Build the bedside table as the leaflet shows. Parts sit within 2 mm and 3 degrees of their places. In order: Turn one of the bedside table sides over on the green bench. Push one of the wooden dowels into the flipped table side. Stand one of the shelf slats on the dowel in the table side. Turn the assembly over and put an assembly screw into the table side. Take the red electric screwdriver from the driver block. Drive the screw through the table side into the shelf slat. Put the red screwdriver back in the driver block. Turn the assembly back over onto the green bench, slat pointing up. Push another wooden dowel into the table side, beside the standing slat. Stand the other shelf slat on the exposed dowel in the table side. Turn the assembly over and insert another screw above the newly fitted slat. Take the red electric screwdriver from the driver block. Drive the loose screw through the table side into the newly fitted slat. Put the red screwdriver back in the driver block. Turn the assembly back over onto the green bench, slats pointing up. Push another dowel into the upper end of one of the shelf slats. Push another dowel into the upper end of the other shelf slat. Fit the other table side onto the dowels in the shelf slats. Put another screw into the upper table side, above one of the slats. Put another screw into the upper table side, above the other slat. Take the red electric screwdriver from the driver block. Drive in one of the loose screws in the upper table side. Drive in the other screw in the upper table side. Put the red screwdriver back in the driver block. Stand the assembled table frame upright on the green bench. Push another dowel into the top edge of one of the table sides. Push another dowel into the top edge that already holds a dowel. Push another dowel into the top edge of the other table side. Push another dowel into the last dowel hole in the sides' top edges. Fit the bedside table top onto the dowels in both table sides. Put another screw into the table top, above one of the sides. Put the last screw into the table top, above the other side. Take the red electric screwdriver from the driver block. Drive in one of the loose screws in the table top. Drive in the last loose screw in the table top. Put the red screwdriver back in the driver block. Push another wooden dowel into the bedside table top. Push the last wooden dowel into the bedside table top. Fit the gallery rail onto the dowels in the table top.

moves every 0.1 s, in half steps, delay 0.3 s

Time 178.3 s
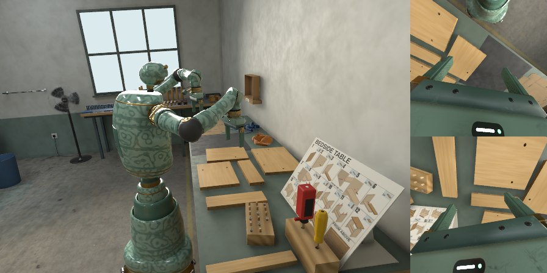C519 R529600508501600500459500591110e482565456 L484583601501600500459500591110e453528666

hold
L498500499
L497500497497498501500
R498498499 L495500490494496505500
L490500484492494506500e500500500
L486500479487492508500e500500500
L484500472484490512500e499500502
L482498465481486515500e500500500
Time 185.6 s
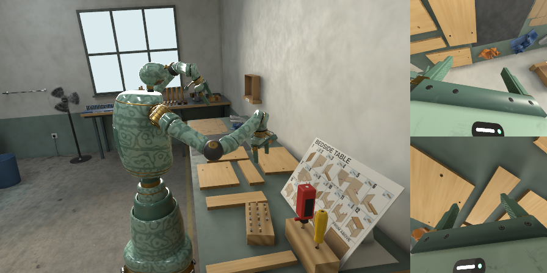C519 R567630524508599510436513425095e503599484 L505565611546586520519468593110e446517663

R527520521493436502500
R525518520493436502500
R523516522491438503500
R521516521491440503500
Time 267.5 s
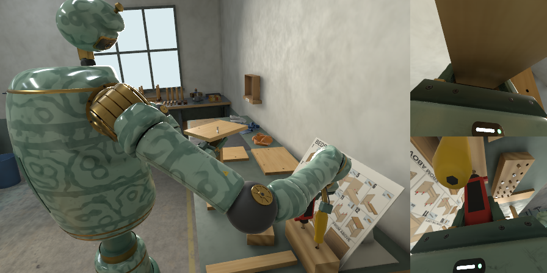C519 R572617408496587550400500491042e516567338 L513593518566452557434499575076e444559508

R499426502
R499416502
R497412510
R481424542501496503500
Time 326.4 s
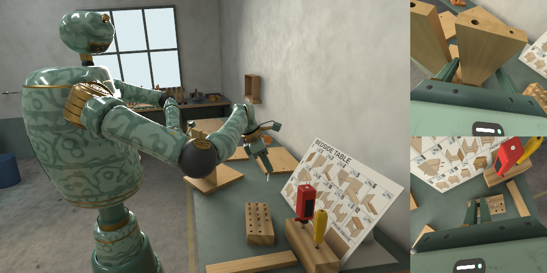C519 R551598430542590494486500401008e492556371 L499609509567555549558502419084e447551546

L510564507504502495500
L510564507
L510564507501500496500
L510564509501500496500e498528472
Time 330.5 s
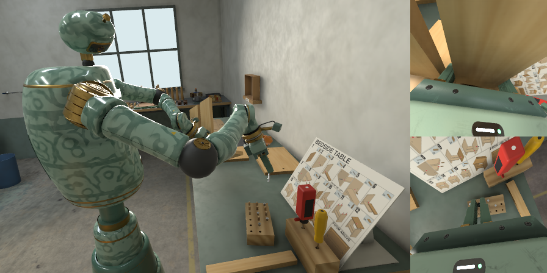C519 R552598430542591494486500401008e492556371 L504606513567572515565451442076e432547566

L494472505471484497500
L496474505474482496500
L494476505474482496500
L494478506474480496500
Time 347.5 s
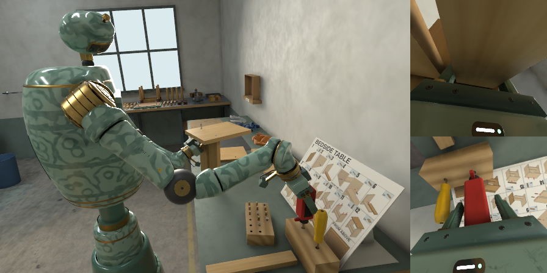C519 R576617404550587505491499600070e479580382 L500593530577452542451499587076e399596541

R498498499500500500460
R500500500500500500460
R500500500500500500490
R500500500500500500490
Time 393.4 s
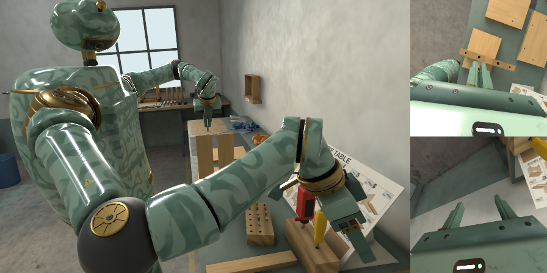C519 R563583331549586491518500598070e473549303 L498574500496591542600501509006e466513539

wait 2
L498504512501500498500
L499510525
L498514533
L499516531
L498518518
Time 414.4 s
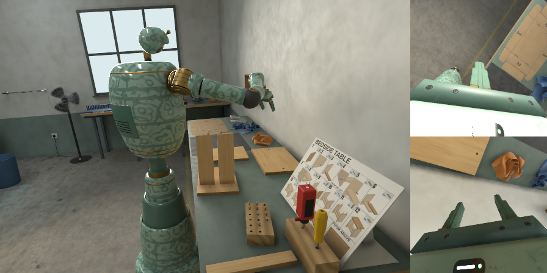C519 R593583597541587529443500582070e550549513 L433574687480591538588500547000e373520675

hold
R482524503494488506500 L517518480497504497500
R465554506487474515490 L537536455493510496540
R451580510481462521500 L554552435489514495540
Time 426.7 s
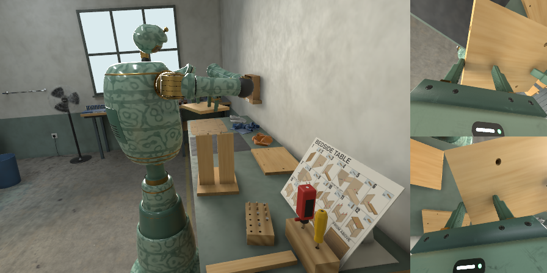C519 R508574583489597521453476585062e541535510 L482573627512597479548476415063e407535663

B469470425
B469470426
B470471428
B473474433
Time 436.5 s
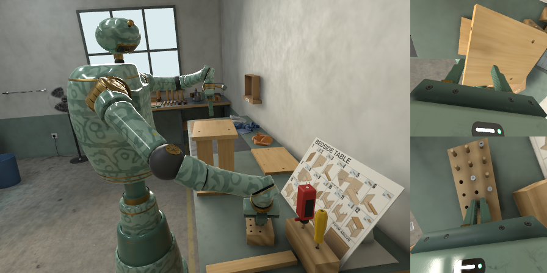C519 R540644418507590542599499486008e471564385 L504575547504596472499472404060e456537615

R500468500
R498452499
R497440501
R495422509500496500500
R491408522500490500500
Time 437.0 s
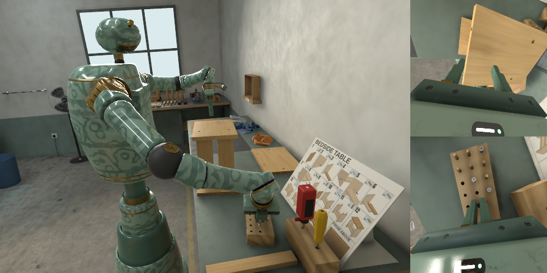C519 R540639418507590542599498486008e471562383 L504575547504596472499472404060e456537615

R480408550503476499500
R469414578506464495500
R464418589506460494500
R461418591506458495500
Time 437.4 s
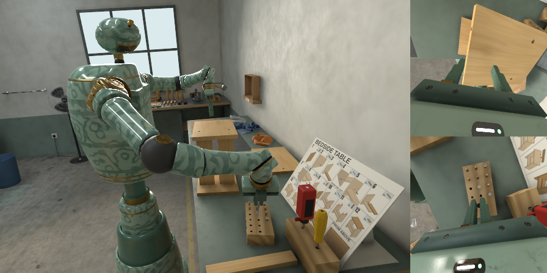C519 R538620424505590543600497495008e469553376 L504574546504596472499472404060e456537615

R460418588508460496500
R458418587508462496500
R454416586506462495500
R451416583505464497500
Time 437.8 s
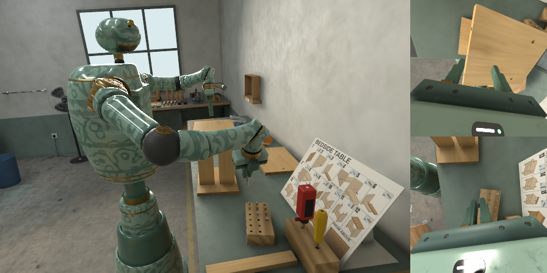C519 R530602443496588546597492524008e472548377 L504575547504596472499472404060e456537615

R449416583504466499500
R448418580504468499500
R446420579502472501500
R443424581499474502500
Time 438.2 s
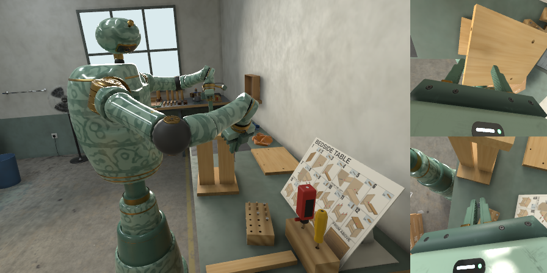C519 R520584461486587547587488548008e479543382 L504575547504596472499472404060e456537615

R440434584497474501500
R438446590495476503500
R437468595491480503500e545474590
R437488595486482504500
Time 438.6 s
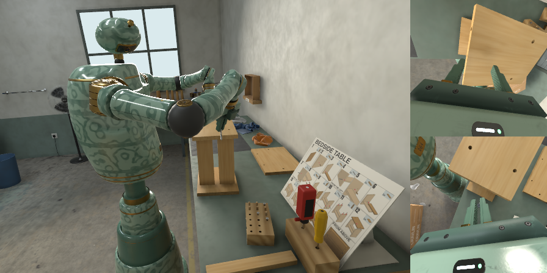C519 R507568479476587542575489565008e488535392 L504575547504596472499472404060e456537615

R445502581487486502500
R458508562489490501500
R475506532
hold
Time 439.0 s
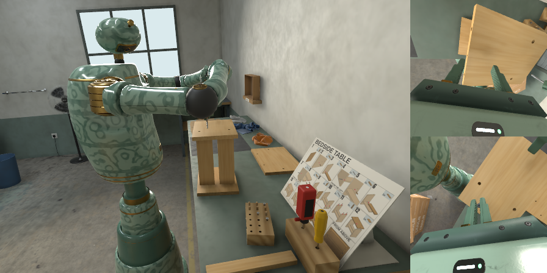C519 R494564498469590530566498575008e497529412 L504575547504596472499472404060e456537615

R499500497500500500500
hold
hold
hold
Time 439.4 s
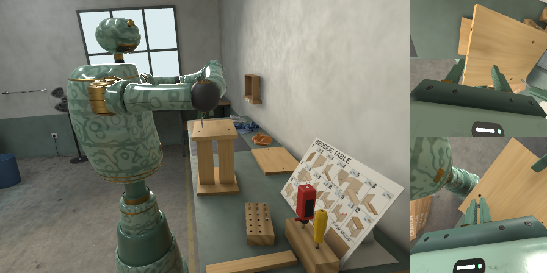C519 R491565503468591527564499577008e498528417 L504574546504596472499472404060e456537615

hold
hold
hold
R491504510
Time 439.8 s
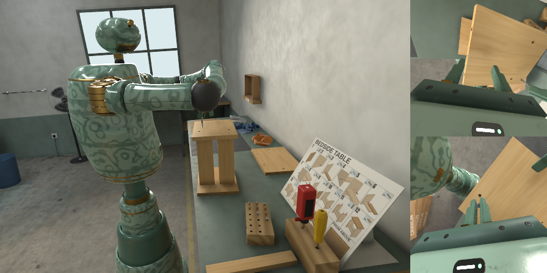C519 R491565503468591527564500577008e498528418 L504575547504596472499472404060e456537615

R482510517501500503500
R480518517
R481522513502500501500
R489522507
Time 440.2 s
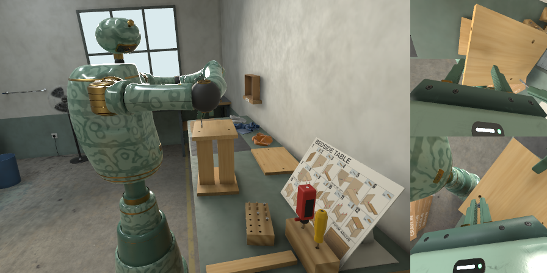C519 R490566504468591527564500577008e498529419 L504575547504596472499472404060e456537615

R495524503
R498524499
R498522499e498524499
R500518500
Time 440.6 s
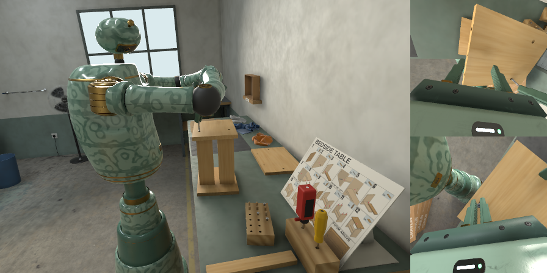C519 R487572506467590528564500577008e498533420 L504575547504596472499472404060e456537615

R500512500
R500506500
hold
hold
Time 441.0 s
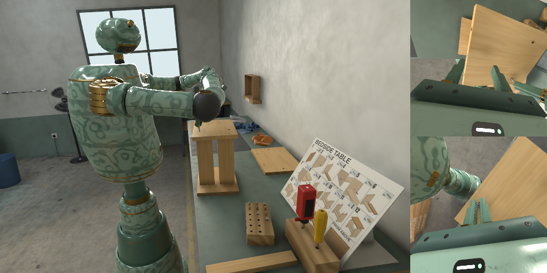C519 R487575506467590528564500577008e498536420 L504574547504596472499472404060e456537615

hold
R500502500
R500500500500500500514
hold
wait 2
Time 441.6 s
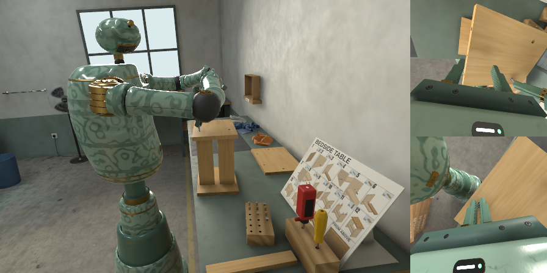C519 R487575506467590528564500577009e498536420 L504575547504596472499472404060e456537615

R498494499
R501476498
R505460491500502500500
R528472458502512501500
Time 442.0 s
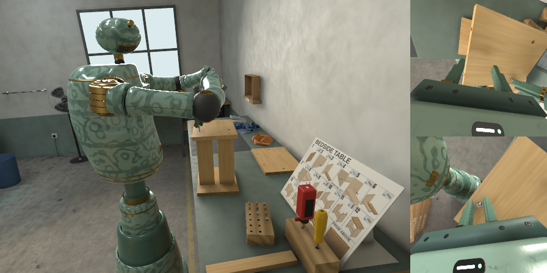C519 R487575507467590528564500577022e498536420 L504575547504596472499472404060e456537615

R551494424501522503497
R563514405503528505500e470516403
R565528401503530503500e462526406
R563540406501530503500e459528416
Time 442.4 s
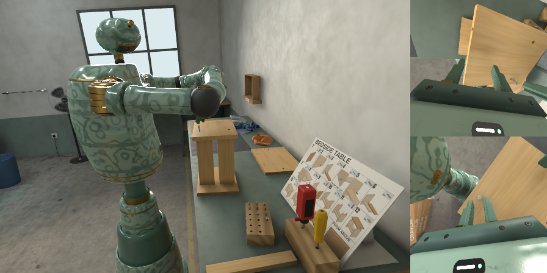C519 R493570498469590532571499571019e496532410 L504575547504596472499472404060e456537615

R561552412499530504500e460530433
R559566420499530504500
R556576427499530504500
R555584431497530503500
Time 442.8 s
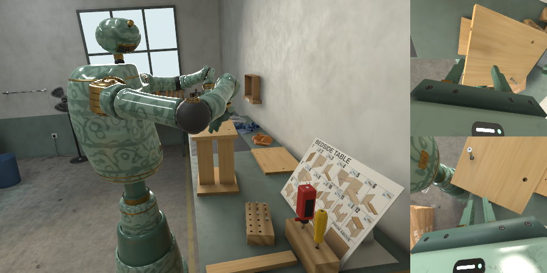C519 R507579477475588540585501553019e488539392 L504574547504596472499472404060e456537615

R554588433497530501500
R552590435496532501500
R550590434496532499500
R550590434497532497500
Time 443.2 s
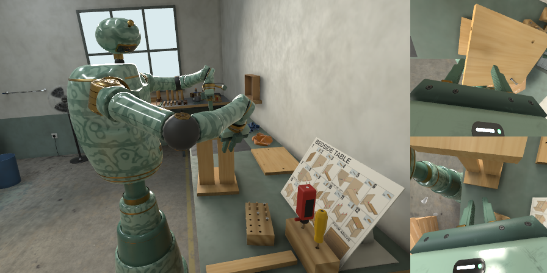C519 R520596462482588544595504532019e481546385 L504575547504596472499472404060e456537615

R550590434497532497500
R548590433495532496500
R546588435495532494500
R539576443495528494500
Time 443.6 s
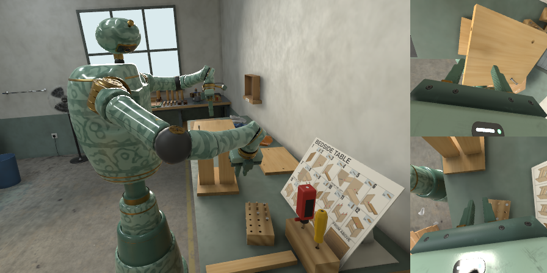C519 R531616447492589545600504509019e476553383 L504574547504596472499472404060e456537615

R530556457495522494500
R517532478497514497500
hold
hold
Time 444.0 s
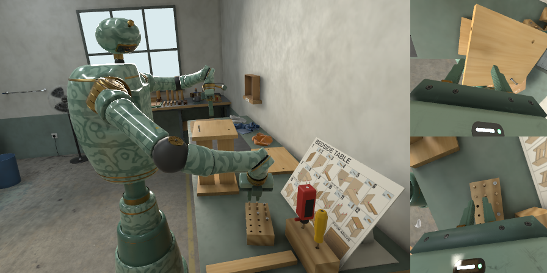C519 R539633434504590542599501488019e474559385 L504574547504596472499472404060e456537615

hold
hold
hold
hold
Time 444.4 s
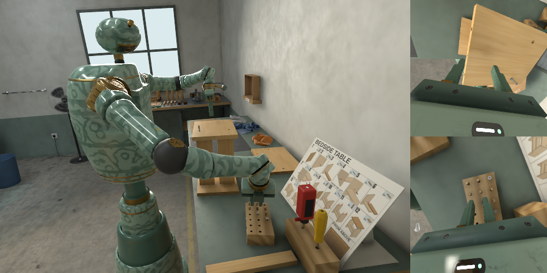C519 R540634433505591542599501486019e474560385 L504575547504596472499472404060e456537615

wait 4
R506522500501500498500
R511544499501500496500
R509546499
R504534499
R498518499
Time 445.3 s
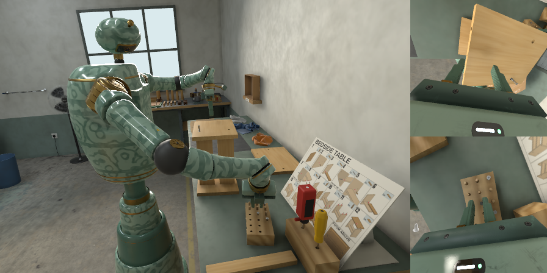C519 R541639433506590542599500486019e475563388 L504575547504596472499472404060e456537615

R498504499
hold
R500498500501500498481
hold
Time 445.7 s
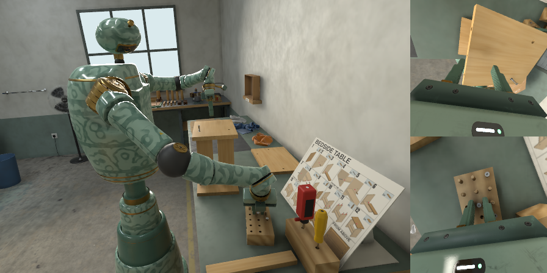C519 R542644433507590542599499486019e475565390 L504574547504596472499472404060e456537615

hold
hold
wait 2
R500486500
R500470500
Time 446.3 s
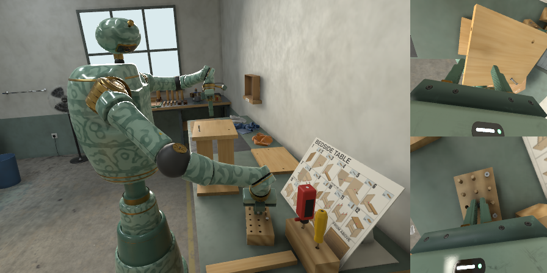C519 R542644433507590543599499486008e475565390 L504575547504596472499472404060e456537615

R498456499
R497446501
R499428504
R500414513501496503500
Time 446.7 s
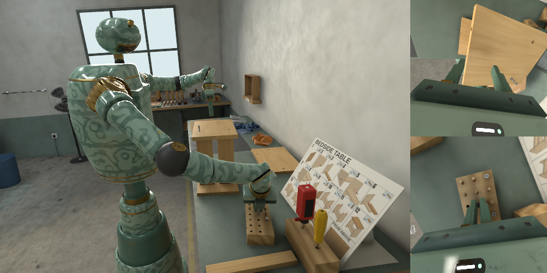C519 R542640433508590542599498486008e474564388 L504575547504596472499472404060e456537615

R498412539501482503500
R500414567501470503500
R500418582502464501500
R498418585502464501500
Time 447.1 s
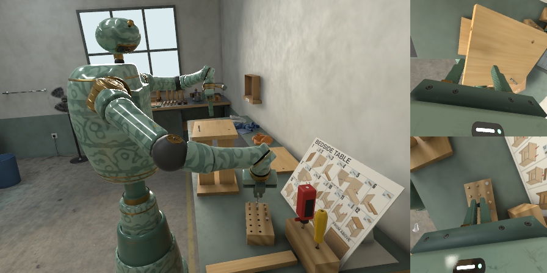C519 R542621437505590543600499491008e475555383 L504574546504596472499472404060e456537615

R497418583501464498500
R496418580501466498500
R494418580501466498500
R492418579499466496500
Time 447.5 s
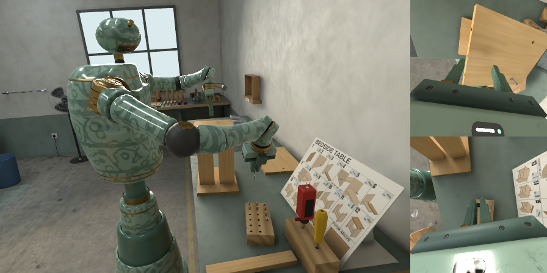C519 R542603455493590543598499518008e484549392 L504575547504596472499472404060e456537615

R490418579499466496500
R488418580499468496500
R483420581499468496500
R479424581499466497500
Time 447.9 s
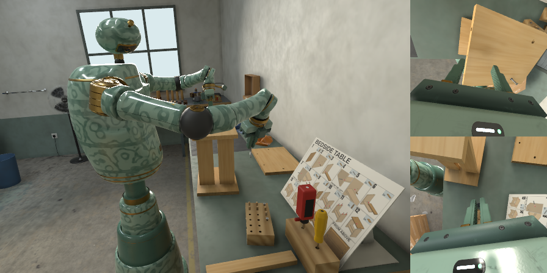C519 R540585472485590540590496543008e493541404 L505575547504596472499472404060e456537615

R466434582498466499500
R453444582497466501500
R449466568496470505500
R454484553498476508500
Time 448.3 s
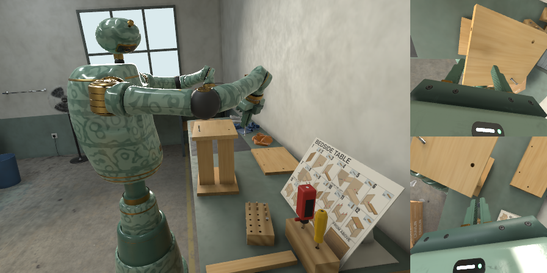C519 R535569490477591534576495564008e498531420 L505575547504596472499472404060e456537615

R472494529498486506500
hold
hold
R499500497
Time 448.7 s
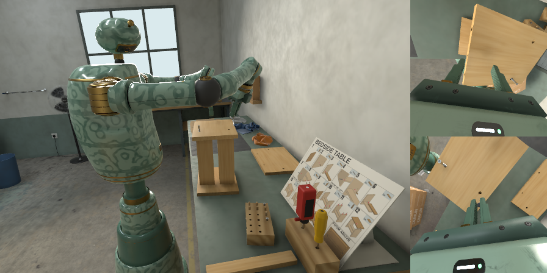C519 R526565502468591527564499577008e499527430 L504575547504596472499472404060e456537615

hold
hold
hold
hold
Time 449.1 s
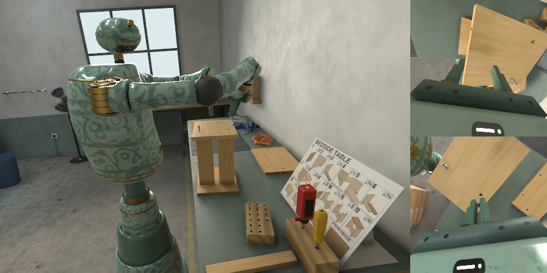C519 R526565502468591527564500577008e499527431 L504575547504596472499472404060e456537615

hold
R491506510502500501500
R484512518
R481518519
R484524518502500501500
R491526510
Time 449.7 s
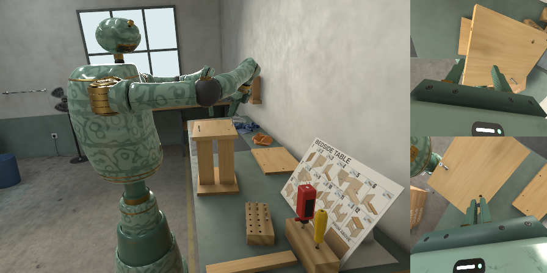C519 R525566504468591527564499577008e499528432 L504575547504596472499472404060e456537615

R495524503
R498524499
R498522499
R500518500
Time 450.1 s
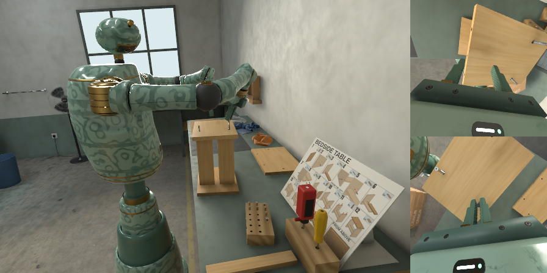C519 R522571506467590528564499577008e499531432 L504575547504596472499472404060e456537615

R500514500
hold
hold
hold
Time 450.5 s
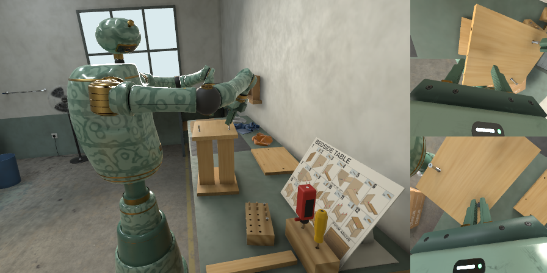C519 R522575506467590528564499577008e499534432 L504574547504596472499472404060e456537615

R498502499
R500500500498500499514
hold
R498500499500500500500
R498498499
R500494500
